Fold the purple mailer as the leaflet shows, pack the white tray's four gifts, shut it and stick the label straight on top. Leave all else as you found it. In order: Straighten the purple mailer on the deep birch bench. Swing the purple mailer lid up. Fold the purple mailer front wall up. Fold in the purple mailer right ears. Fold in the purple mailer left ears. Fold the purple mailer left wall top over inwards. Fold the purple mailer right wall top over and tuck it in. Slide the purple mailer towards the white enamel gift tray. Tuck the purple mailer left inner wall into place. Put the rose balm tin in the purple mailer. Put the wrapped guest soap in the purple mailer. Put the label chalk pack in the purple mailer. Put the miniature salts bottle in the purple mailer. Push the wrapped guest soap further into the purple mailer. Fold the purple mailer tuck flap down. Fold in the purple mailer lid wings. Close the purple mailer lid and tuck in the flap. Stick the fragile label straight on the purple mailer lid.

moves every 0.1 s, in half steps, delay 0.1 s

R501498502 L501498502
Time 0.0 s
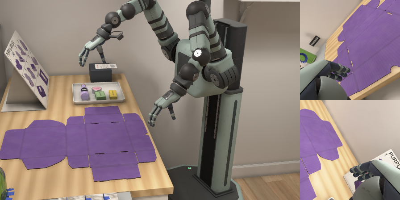C522 R447621652499600499411499454081t513490603i518589604m503590605r489590602e503565725 L521651579500600500589501546080t513510603i518411604m503411605r489410602e554562639

R501496502 L501496502
R501488502e499490498 L501486502e499490498
R502474503e497476500 L501474502e496476498
R502462503e497464500 L501462502e496464498
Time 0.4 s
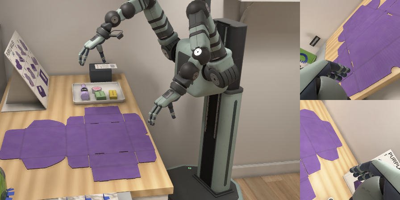C522 R447617652500600499411499454081t513490603i518589604m503590605r489590602e503562725 L521647579500600500589501546080t513510603i518411604m503410605r489410602e554559640

R501454502e499460498 L501454502e499458498
R501446502e502456496 L501446502e502456503
R501446502e502458496 L503448500e502456503
R501454502e500460497 L504452502e500458500
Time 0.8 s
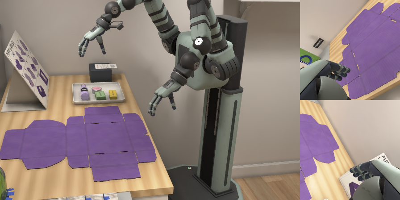C522 R447606652499600499411499454081t513490603i518589604m503590605r489590602e503553725 L521637579500600500589501546080t513510603i518411604m503411605r489410602e555550640

R501458502e499460498 L501456502e497460500
R502460503e497460500 L501460502e496460498
R502458503e497460500 L501460502e498460497
R501458502e498460497 L502458503e499460498
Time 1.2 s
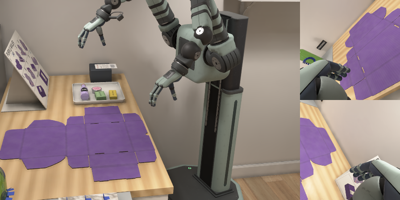C522 R447599652500600499411499454081t513490603i518589604m503590605r489590602e503544725 L521629579500600500589500546080t513510603i518411604m503410605r489410602e555541640

R503460500e498460497 L501458502e496460498
R504460502e496460498 L501458502e496460498
R502456503e499458498 L501456502e499458498
R500456503e498460497 L501456502e499458498
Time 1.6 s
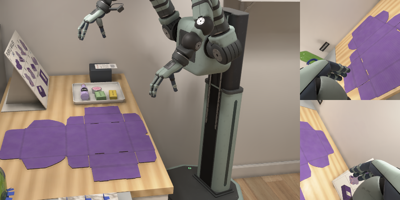C522 R448590652500600499411499454081t513490603i518589604m503590605r489590602e503535725 L521620579500600500589501546080t513510603i518411604m503411605r489410602e555532640

R501456502e498460497 L502456503e496460498
R501456502e498460497 L501456502e496460498
R501456502e499460498 L501456502e499458498
R502460503e498460497 L501460502e498460497
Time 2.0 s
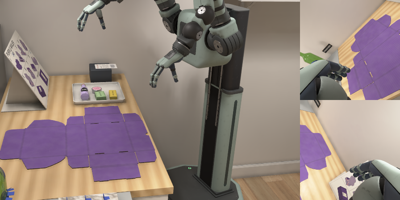C522 R447581652500600499411499454081t513490603i518589604m503590605r489590602e503526725 L521611579500600500589500546080t513510603i518411604m503411605r489410602e555523640

R504466502e494462499 L502468503e493462493
R502476503e493470500 L502478503e491472491
L501490502
hold
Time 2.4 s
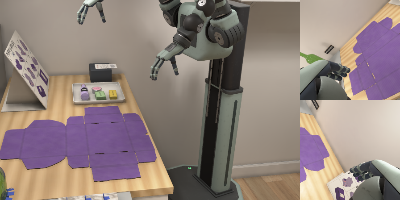C522 R448576652499600499411499454081t513490603i518589604m503590605r489590602e503520725 L521607579500600500589501546080t513510603i518411604m503411605r489410602e554517639

hold
hold
hold
hold
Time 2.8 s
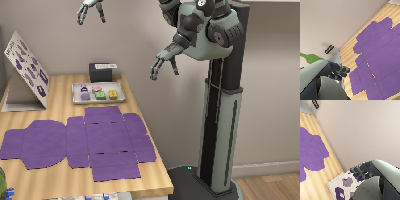C522 R447576652500600499411499454081t513490603i518589604m503590605r489590602e503520725 L521607579500600500589500546080t513510603i518411604m503411605r489410602e554517639

R501498502 B500504499
B501511496
B502520492
B502528490
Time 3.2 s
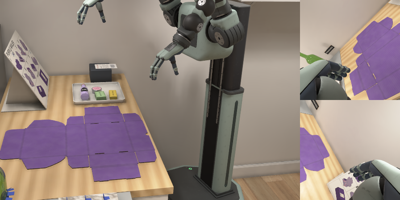C522 R448576651500600499411499455081t513490603i518589604m503590605r489590602e505520722 L521606577500600499589501545080t513510603i518411604m503411605r489410602e555517636

B503536487
B504543485
B504549482
B504554481
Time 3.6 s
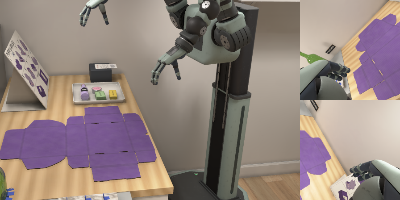C522 R453576640500600499409499459081t513490603i518589604m503590605r489590602e512520709 L522606562500600500591500541080t513510603i518411604m503410605r489410602e559517621

B505558479
B506562478
B506564477
B506565477
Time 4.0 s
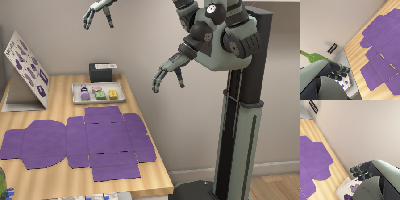C522 R459576624499600499406499465081t513490603i518589604m503590605r489590602e522520689 L523606542500600500594501535080t513510603i518411604m503411605r489410602e563517598

B506565477
B506564477
B505562477
B505559479
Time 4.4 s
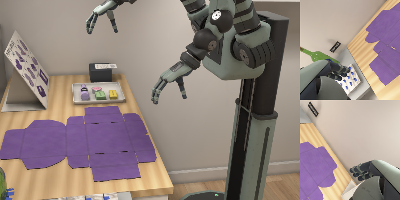C522 R464576606499600500404499472081t513490603i518589604m503590605r489590602e532520668 L522607520500600500596500528080t513510603i518411604m503410605r489410602e566517574

B505555480
B504549482
B503544484
B503537487
